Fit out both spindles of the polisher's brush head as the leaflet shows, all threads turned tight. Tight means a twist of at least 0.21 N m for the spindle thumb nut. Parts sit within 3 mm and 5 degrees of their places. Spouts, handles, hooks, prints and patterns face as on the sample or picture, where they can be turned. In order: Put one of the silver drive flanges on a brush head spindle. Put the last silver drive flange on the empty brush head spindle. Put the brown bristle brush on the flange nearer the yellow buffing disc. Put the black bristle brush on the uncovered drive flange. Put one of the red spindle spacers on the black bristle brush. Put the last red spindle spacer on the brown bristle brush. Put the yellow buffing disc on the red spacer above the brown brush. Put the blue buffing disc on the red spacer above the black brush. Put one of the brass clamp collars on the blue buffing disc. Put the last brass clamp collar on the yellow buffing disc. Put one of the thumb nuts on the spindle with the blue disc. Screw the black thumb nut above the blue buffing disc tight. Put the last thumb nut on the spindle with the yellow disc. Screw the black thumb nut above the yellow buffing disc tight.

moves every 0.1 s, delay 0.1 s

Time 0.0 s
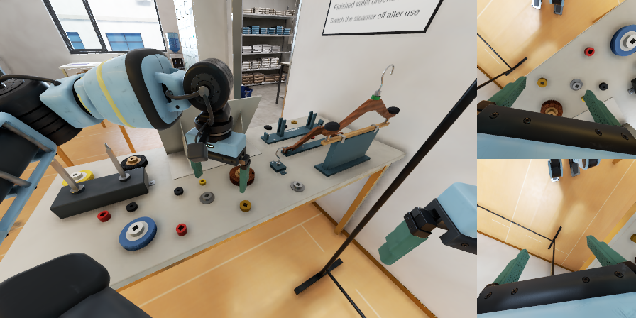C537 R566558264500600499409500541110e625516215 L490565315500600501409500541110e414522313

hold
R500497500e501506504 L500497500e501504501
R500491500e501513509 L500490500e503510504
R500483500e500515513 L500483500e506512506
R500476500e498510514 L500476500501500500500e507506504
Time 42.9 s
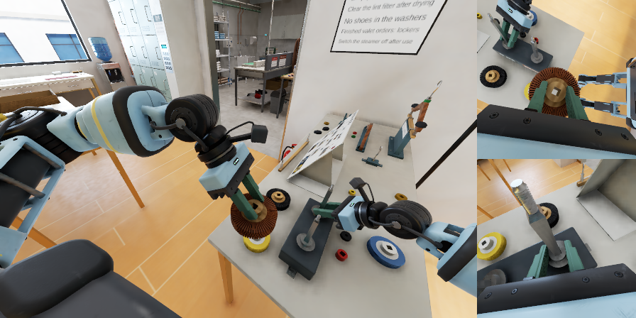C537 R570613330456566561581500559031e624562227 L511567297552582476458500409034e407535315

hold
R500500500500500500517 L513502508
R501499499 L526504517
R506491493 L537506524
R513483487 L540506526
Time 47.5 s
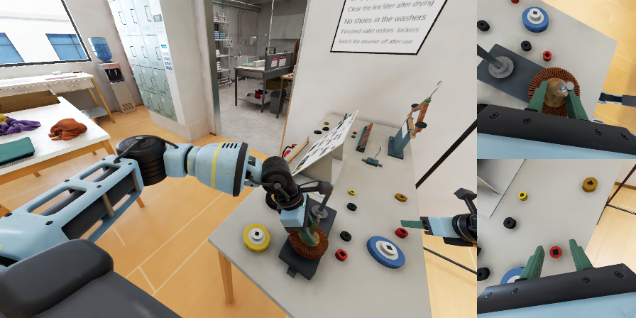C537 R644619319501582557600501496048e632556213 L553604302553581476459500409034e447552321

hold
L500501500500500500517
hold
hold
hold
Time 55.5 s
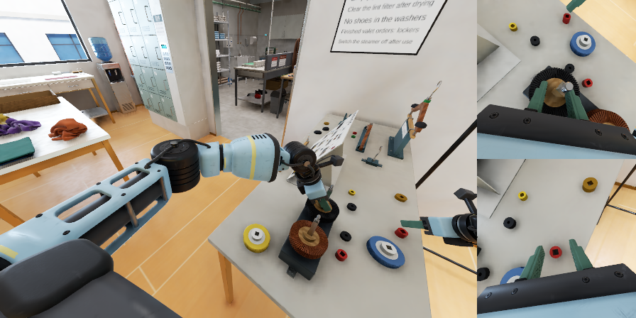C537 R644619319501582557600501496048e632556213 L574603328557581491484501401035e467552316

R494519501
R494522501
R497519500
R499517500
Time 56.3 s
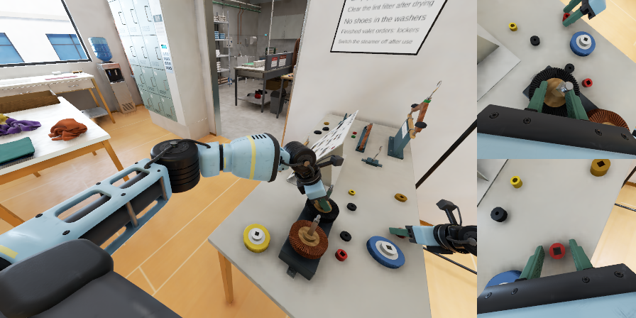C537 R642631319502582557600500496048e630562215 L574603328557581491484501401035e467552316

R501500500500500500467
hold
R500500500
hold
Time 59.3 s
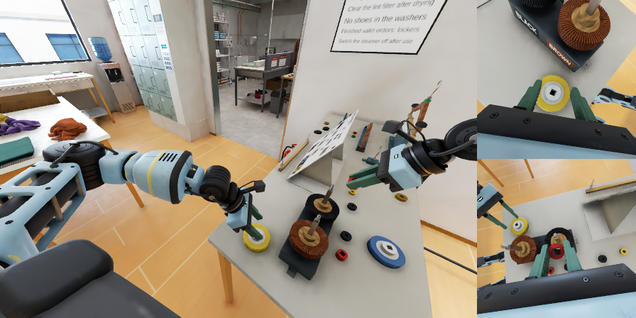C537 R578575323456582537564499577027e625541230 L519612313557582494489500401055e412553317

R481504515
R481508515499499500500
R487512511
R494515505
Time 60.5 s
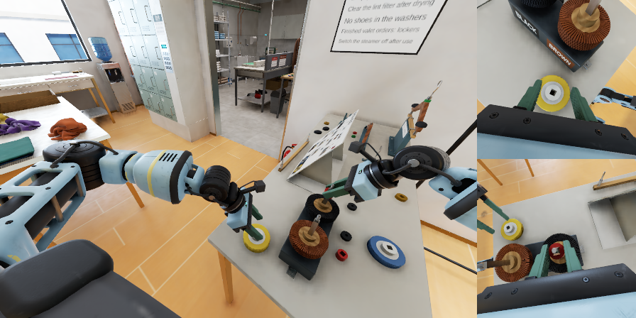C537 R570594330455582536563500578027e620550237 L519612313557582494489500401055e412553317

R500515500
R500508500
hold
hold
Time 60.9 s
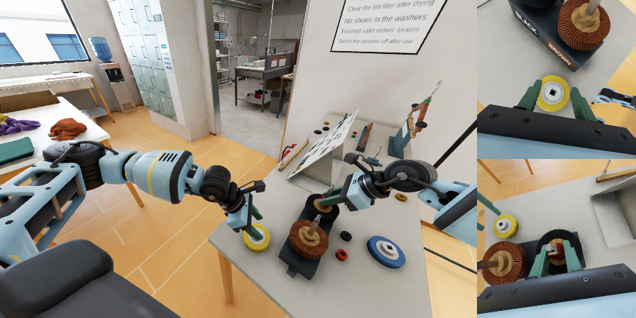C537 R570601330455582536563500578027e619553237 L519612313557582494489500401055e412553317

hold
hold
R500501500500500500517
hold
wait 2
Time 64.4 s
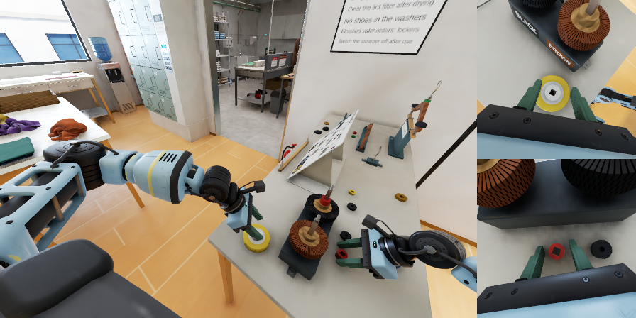C537 R579631300450582528550500587047e629565214 L519613313557582494489500401055e412553317

hold
R500500500
hold
hold
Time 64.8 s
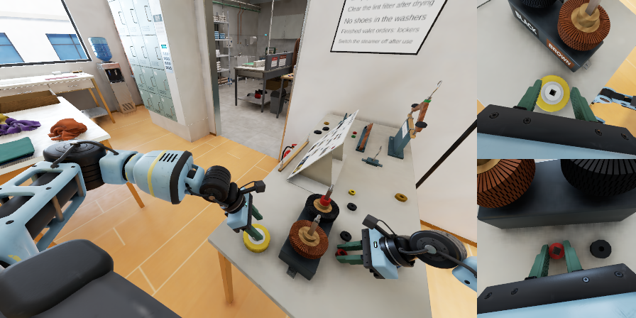C537 R579630300450582528550500587027e629565214 L519613313557582494489500401055e412553317

hold
R500485499
R499468499
R497454499500498500500
R495450497500496500500e505477500
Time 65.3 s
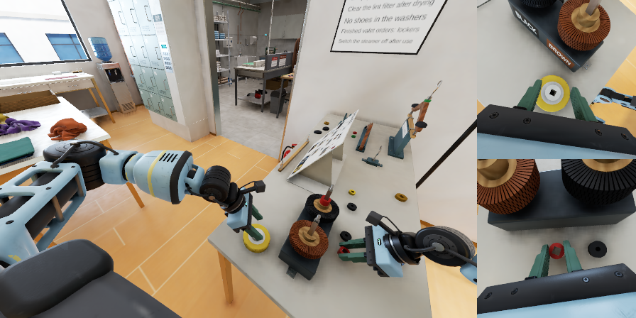C537 R579626300450582529550500587027e630562213 L519613313557582494489500401055e412553317

R493447496500494500500
R490447496499492500500
R485449498499490499500
R479452500500489500500
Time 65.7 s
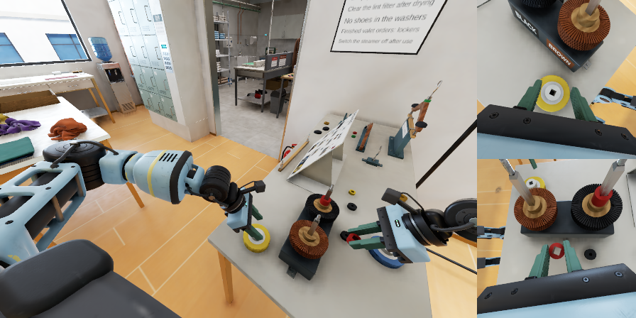C537 R576601299448582524542500591027e632553214 L519613313557582494489500401055e412553317

R473455503500488500500
R469459505500487501500
R471469506500489501500e488485526
R477478505500491501500
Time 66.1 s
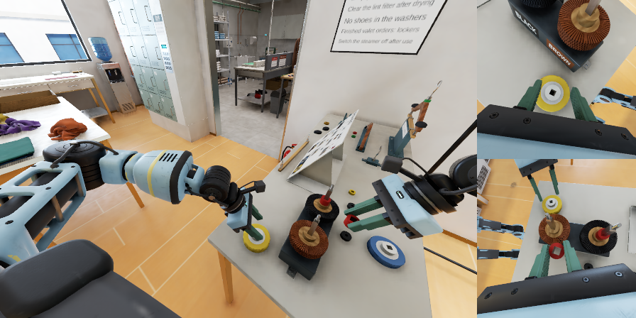C537 R565582300445582515526500597027e628546223 L519613313557582494489500401055e412553317

R486488503500495500500
R493494502500498500500
hold
hold
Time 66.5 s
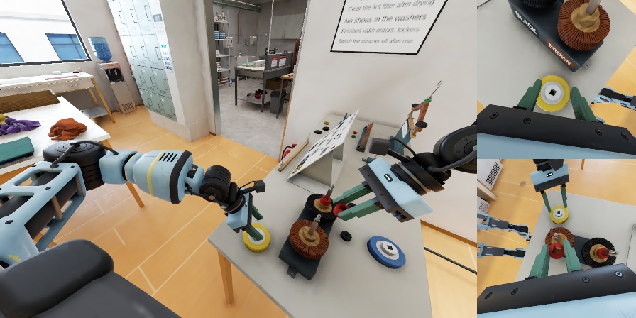C537 R558575301444582510517500599027e625542229 L519612313557582494489500401055e412553317

hold
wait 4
R487502502500499500500
R475504504500498500500
R475508504
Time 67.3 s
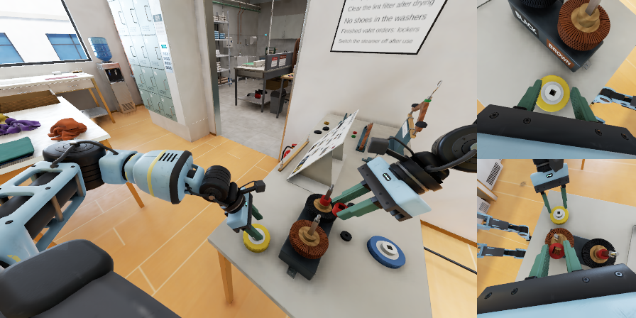C537 R558575302444582510517500599027e625543230 L519612313557582494489500401055e412553317

R484511502
R493514500
R498515500
R500515500
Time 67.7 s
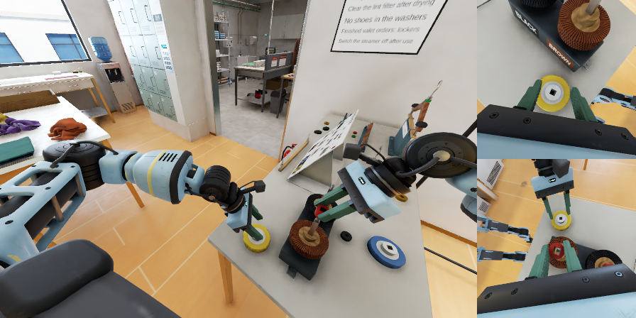C537 R549579303444582509515500599027e622545234 L519612313557582494489500401055e412553317

R500516500
R500521500
R501526500
R501529501
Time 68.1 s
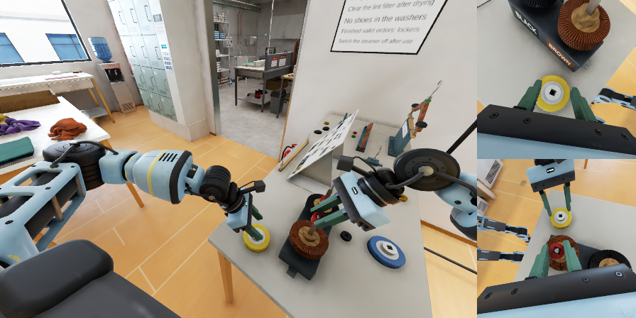C537 R548588303443582509515500599027e622549234 L519612313557582494489500401055e412553317

R501529501e499511499
R500523500e499507499
R500515500
R500508500
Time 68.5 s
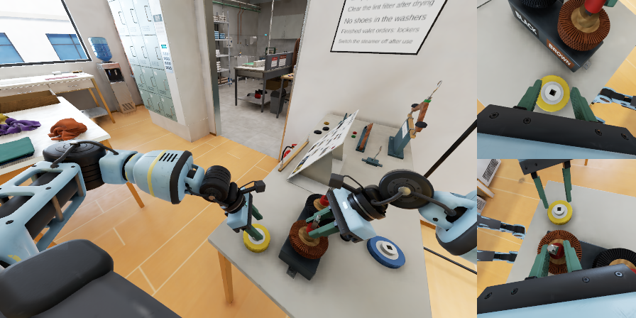C537 R549599303443582509515500599027e622554233 L519613313557582494489500401055e412553317

hold
hold
R500500500
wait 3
R500500500500500500518 L495499501
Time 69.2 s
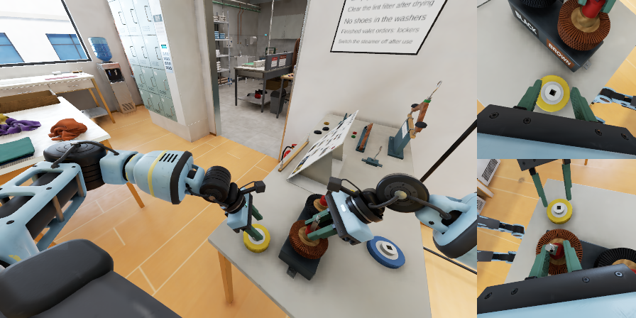C537 R549601303443582509515500599027e622555233 L519613313557582494489500401055e412553317

R502498500 L492499501499500500500
R510490499 L494500501
R521481497500500500510
R535483496500501500500 L500500500
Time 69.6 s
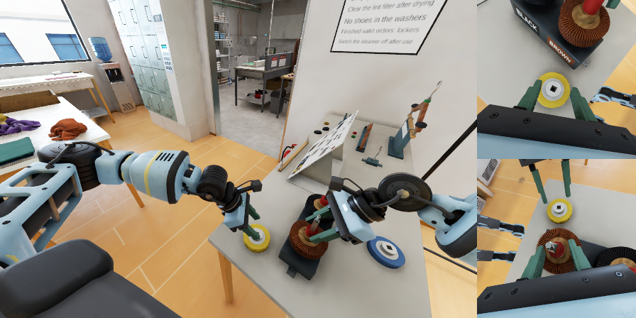C537 R550599303443582509515500599045e623554232 L517613314557582493489500401055e410553316

R544492497500502500500 L500500500
R550502498500504501500
R553509498500504501500
R554514498500504500500
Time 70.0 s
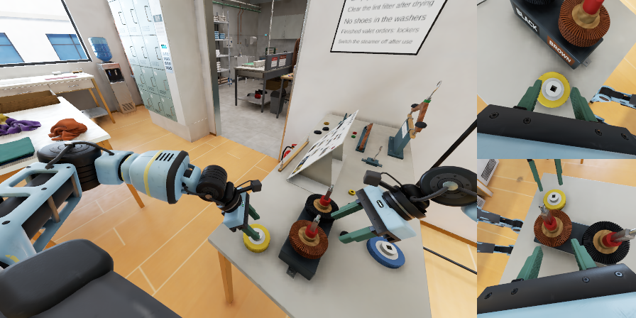C537 R565595302443582510518500598055e628552224 L516613314557582493489500401055e409553316

R553515500500504500500e507502483
R552517501500504500500e504502489
R552518502500504499500e502504492
R551521502500504499500e500506497
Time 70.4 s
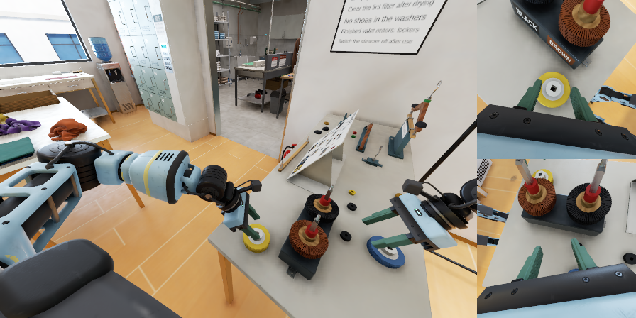C537 R591602301443581514524500597055e630554217 L516613314557582493489500401055e409553316

R549523502500503499500e499506502
R540519503500502499500e497506505
R529515502500502499500
R517509502
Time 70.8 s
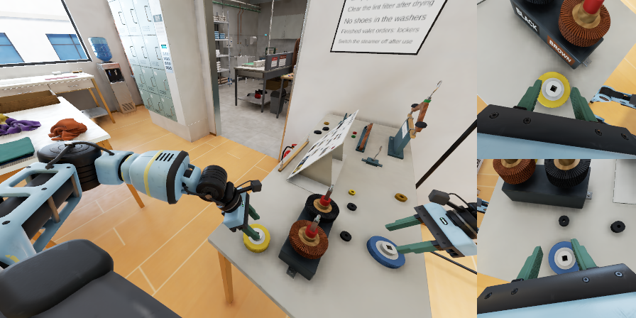C537 R610610302445582517529500596055e630557217 L516613314557582493489500401055e409553316

R508505501
R503501501500500500500
hold
hold
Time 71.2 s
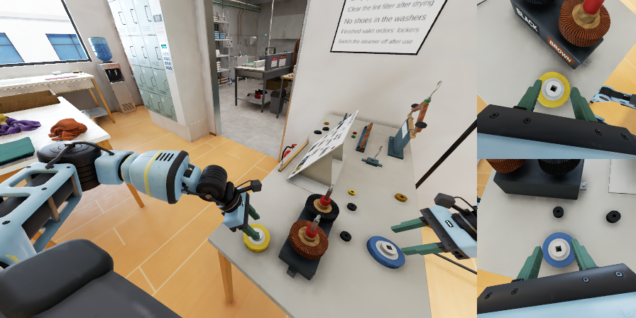C537 R616613302445582517530500595055e629558218 L516613314557582493489500401055e409553316

hold
hold
L503509500500500499500
L506517500
L506520500
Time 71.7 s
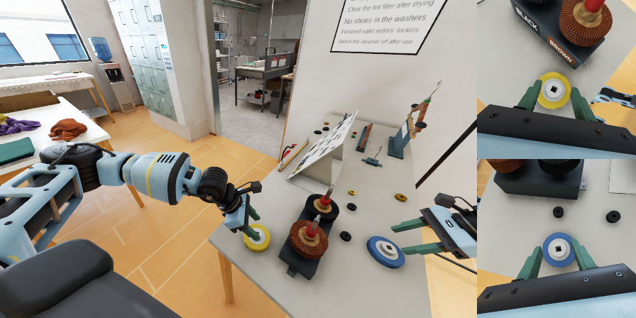C537 R616613302445582517530500595055e629558218 L517615314557582493489500401055e410554316

L504517501501500500500
L501515500
L500513500
L500508500
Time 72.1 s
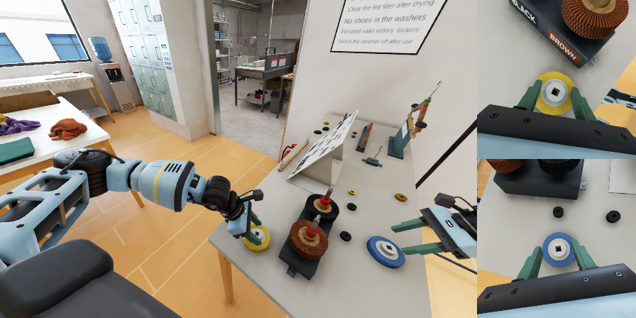C537 R616613302445582517530500595055e629558218 L519622314557582494488500401055e412558317

hold
hold
L500500500500500500468
hold
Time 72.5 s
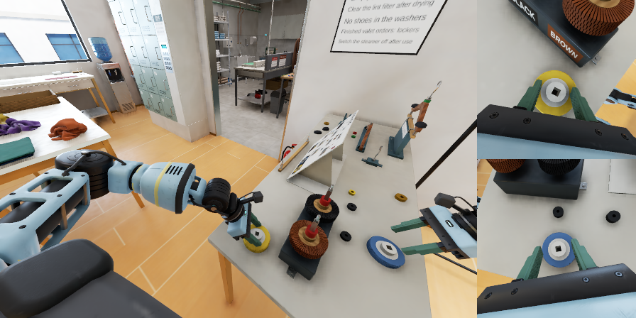C537 R616613302445582517530500595055e629558218 L519624314557582494489500401053e413559316

hold
hold
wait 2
L500485500
L500470500e497482502
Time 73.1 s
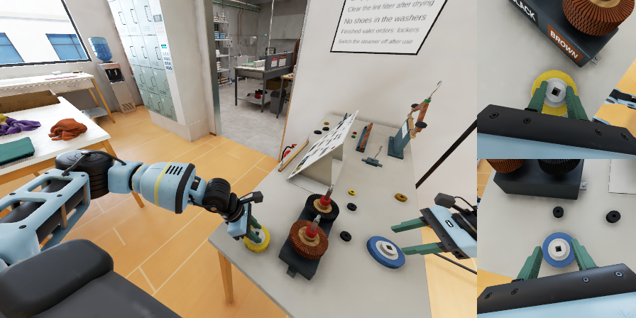C537 R616613302445582517530500595055e629558218 L519624314557582494489500401034e413559316

L501457501500500501500
L502452501
L504449502500502501500
L507450501500504501500
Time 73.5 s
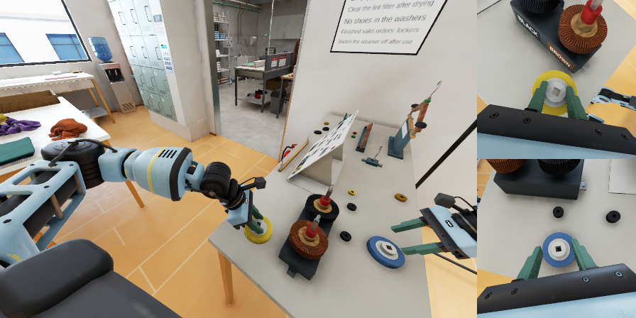C537 R616613302445582517530500595055e629558218 L519610314557582494489500401034e412551317

L513452499499507501500e514476505
L519454496499510500500
L525455494500513499500
L526458492500515499500
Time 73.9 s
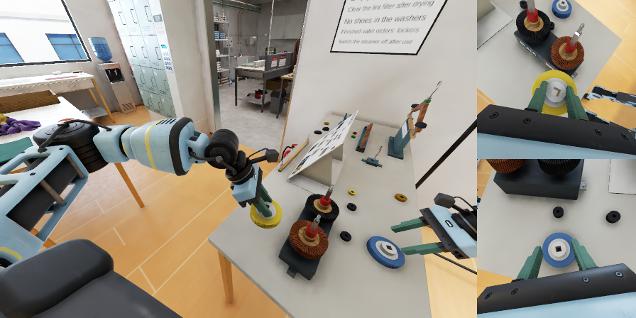C537 R616613302445582517530500595055e629558218 L524587314555583488479500402034e417541319

L522466493500513499500
L517476495500510499500
L510487497500506499500
L505493499500503499500
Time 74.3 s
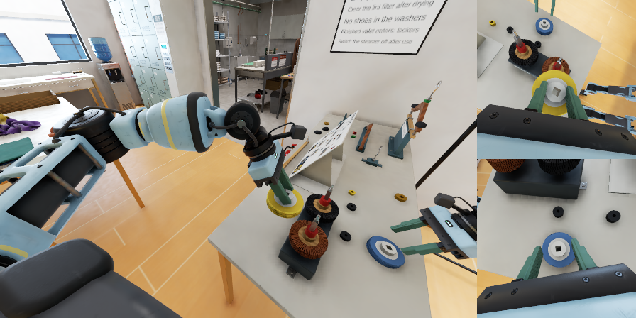C537 R616614302445582517530500595055e629558218 L533572311552582478461500408034e428536321

hold
hold
hold
hold
L514500494
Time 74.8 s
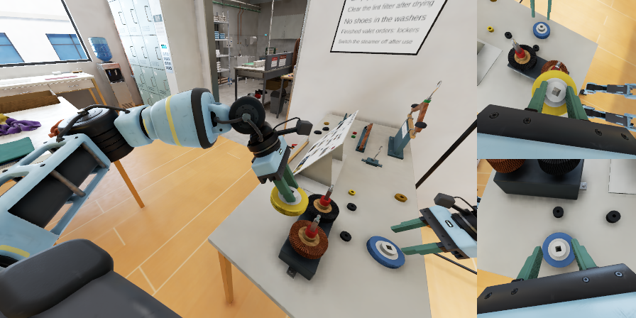C537 R616613302445582517530500595055e629558218 L535570310552582476458500409034e429536321

L528500488e528493501
L538500483
L538501484500499500500
L527507487
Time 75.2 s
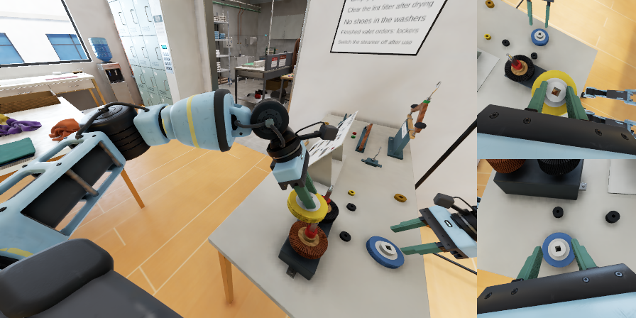C537 R617614303445582517530500595055e629558219 L547571305552582476458500409034e439535322

L515511493
L505514498
L501515500
L500516500
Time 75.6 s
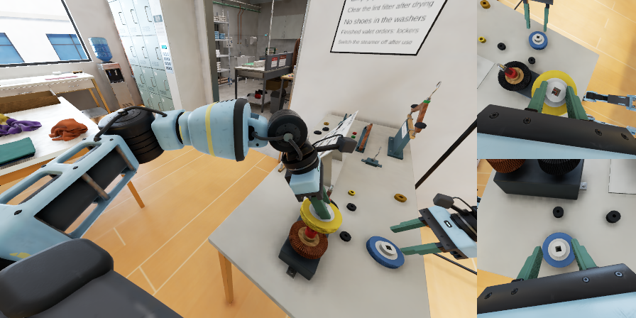C537 R616614303445582517530500595055e629558219 L553576303552582476459500409034e447536321

L500517500
L499522500
L499526500
L500523500
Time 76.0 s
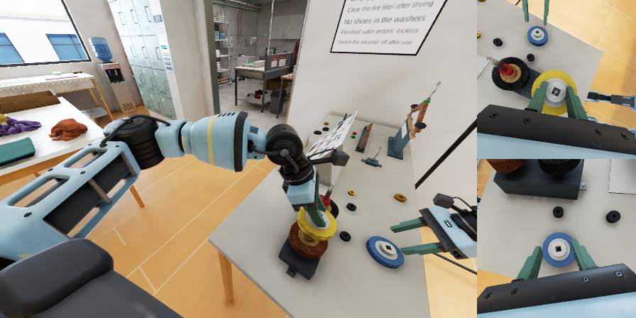C537 R616614303445582517530500595055e629558219 L553585303552582476459500409034e447541322

L500515500
L500508500
hold
hold
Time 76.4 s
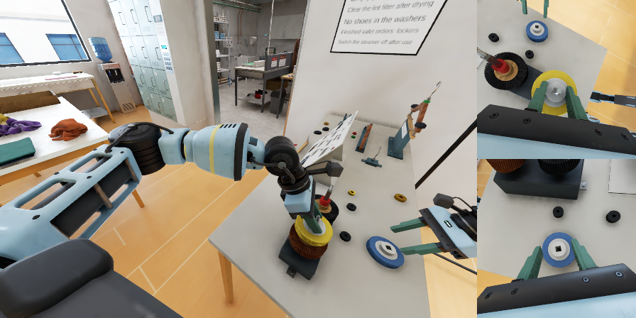C537 R617614303445582517530500595055e629558219 L553590303552582476459500409034e447545322

R495499500 L500501500500500500518
R491498501 L498499500
R494498501500501500500 L491490504e492491501
L482480510500499500506
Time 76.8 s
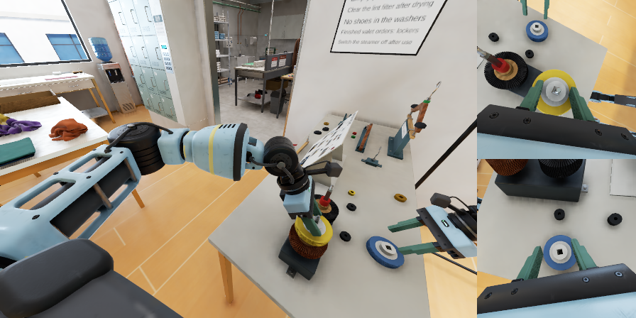C537 R614614303445582517530500595055e629558218 L552590303552582476459500409052e447545322

L472482519500496500500
R499499500 L466492527500492500500
L463504533500489500500
L463511536500487500500
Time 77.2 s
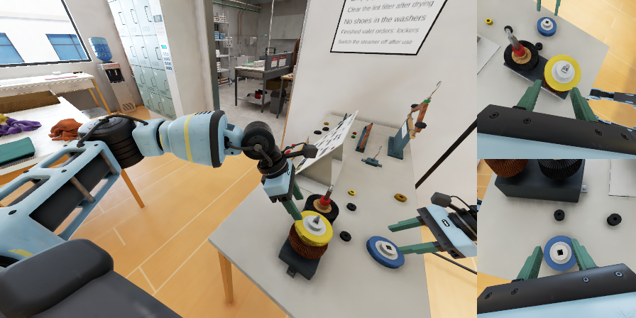C537 R614613303445582518531500595055e630558218 L540584312554582481467500406056e435541322

L462514538500487500500
L462515538500487500500e465504493
L462515538500486501500
L462514538500486501500
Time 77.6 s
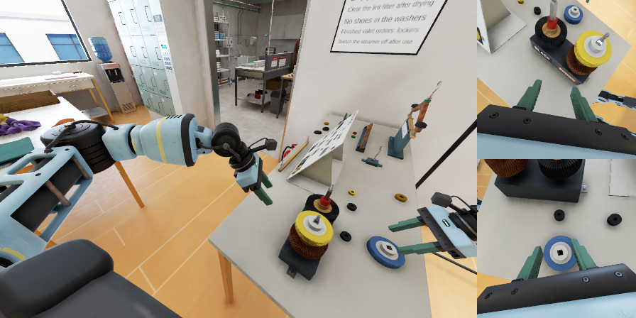C537 R614613303445582518531500595055e630558217 L525589326557582490483500401056e418543319

L462514538500486500500
L462515538500486500500
L462514538500487500500
L461514538500487500500e478502489
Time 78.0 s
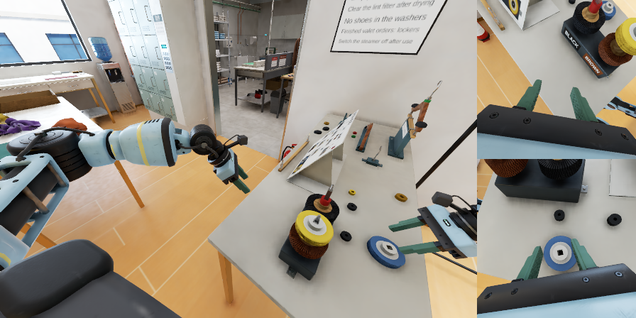C537 R614612302445582518531500595055e630558217 L507595345557582504507500400056e405545315

L461514538501486500500
L462514538501486501500
L461516538500486501500
L461514539500486500500
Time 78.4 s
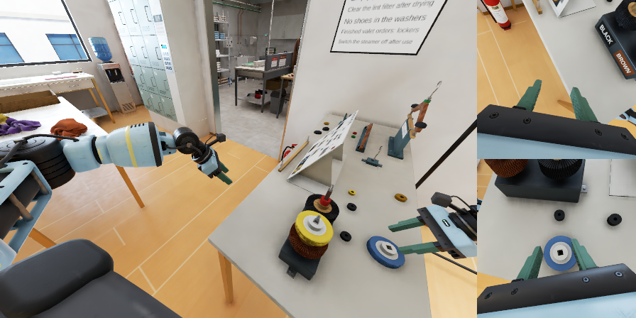C537 R614613303445582518531500595055e630558218 L491602361555582515527500404056e397547311

L461514538500486500500
L461514538500487500500e495502497
L461514538500487500500
L461514538501486501500
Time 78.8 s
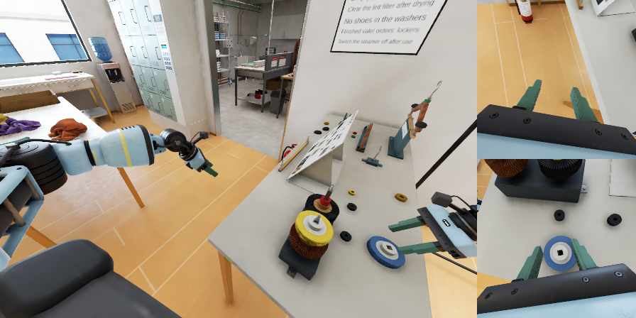C537 R614612302445582518531500595055e630558217 L474608378551582526545499411056e393549309

L461514537501486501500
L461514537500486500500
L461514537500486500500
L462514536501487500500
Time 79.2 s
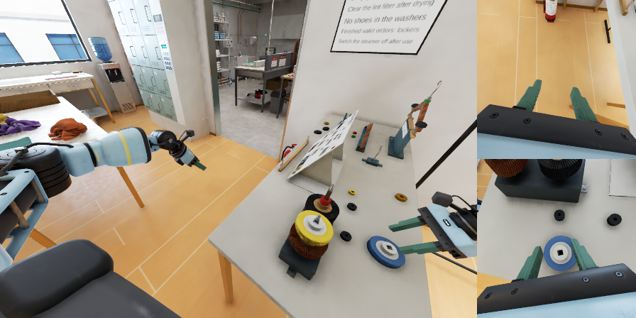C537 R614612302445582518531500595055e630558217 L457614394545582536563499422056e394552309

L468512530501489500500
L476508522500492501500
L487504513500495501500
L494502507
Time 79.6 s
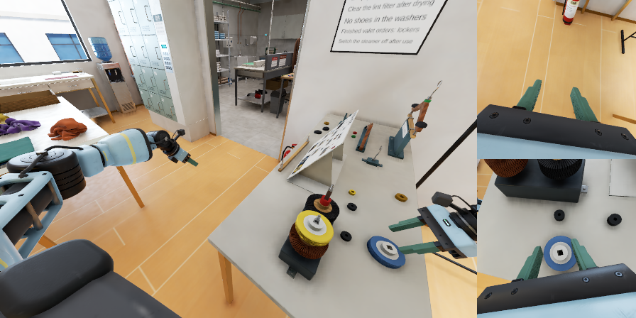C537 R614612302445582518531500595055e630558217 L445618406539582542573500432056e399555311

L498501502500499500500
hold
L500500500
hold
R500502500
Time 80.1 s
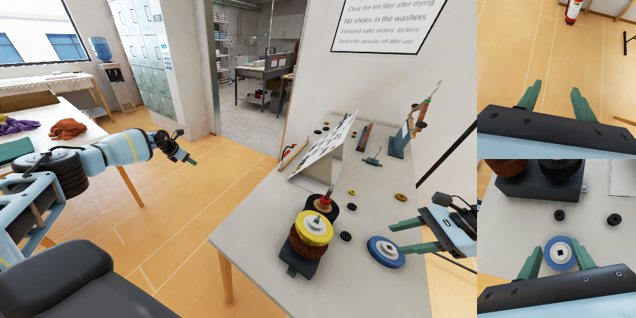C537 R614612302445582518531500595055e630558217 L444618407538582542574500433056e400556312

R501511500
R502521500499499500500
R501524500
R501521500
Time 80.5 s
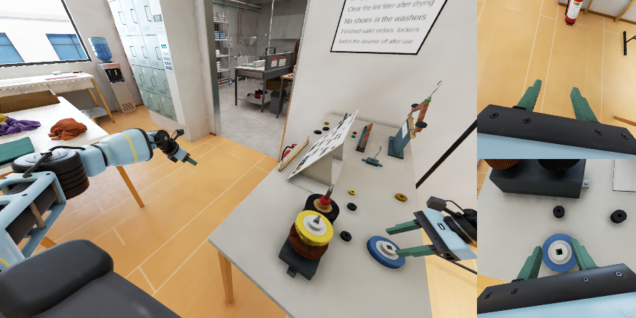C537 R614618302445582517530501595055e629560218 L444618407538582542574500433056e400556312

R501517500
R500515500
R500509501
hold
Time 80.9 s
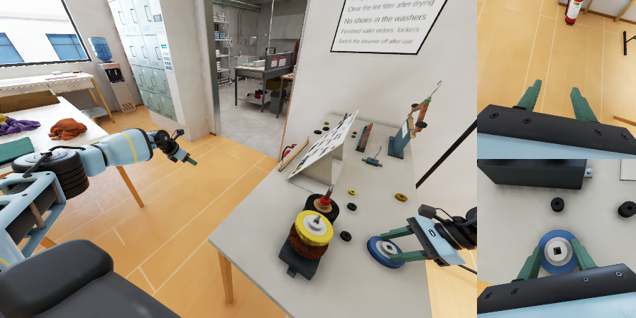C537 R614625302445582517530501595055e627563220 L444618407538582542574500433056e400556312

R500500500
R500500499500500500469
hold
R500500500
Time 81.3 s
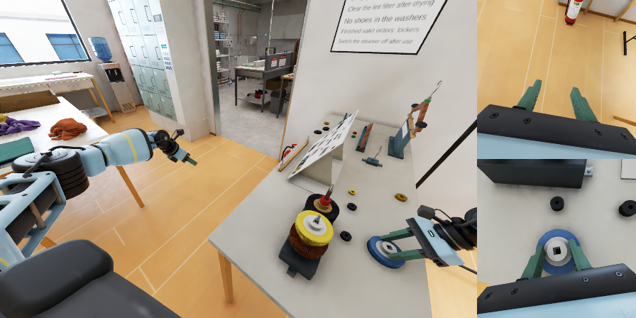C537 R615626302445582517530500595038e627564220 L444618407538582542574500433056e400556312

hold
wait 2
R499486500
R498472501
R494460504501502500500
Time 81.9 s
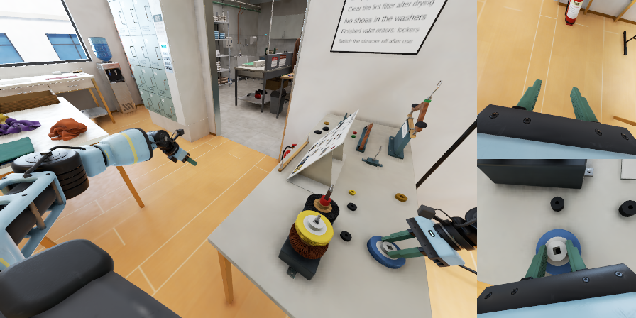C537 R614624302445582517530501595035e627563220 L444618407538582542574500433056e400556312

R488456506501505500500e507479493
R481456509500507500500
R476459511500509500500
R474461512500510501500
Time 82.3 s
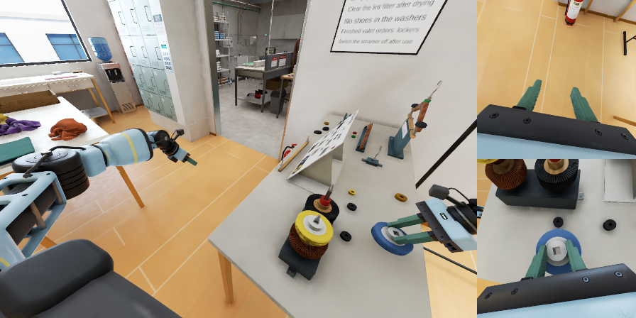C537 R610606305447582521536500593035e630555217 L444619407538582542574500433056e400556312

R474460512500510501500
R474461513500510500500
R473461513500510500500
R473461513501510501500
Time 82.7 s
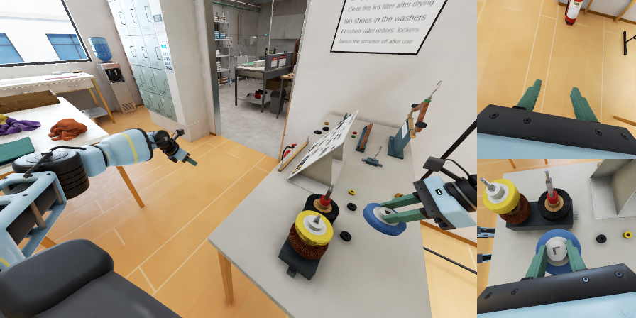C537 R598589311450582528550500587035e630548218 L444619407538582542574500433056e400556312

R475463512501510501500e496480510
R480469510500508500500
R485477507500506500500
R491488504
